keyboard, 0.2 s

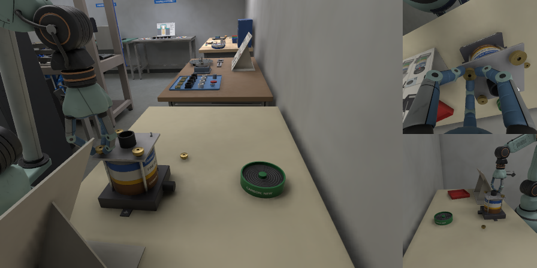R -247 262 449, -1 100 0, 85 0 52, 19, tips 0 -18 146, 14 10 146, -15 9 145. Base. Camera 431, -2 47 88, 100 5 0

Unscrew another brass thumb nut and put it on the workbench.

> q25 x15 index 0 -1 0
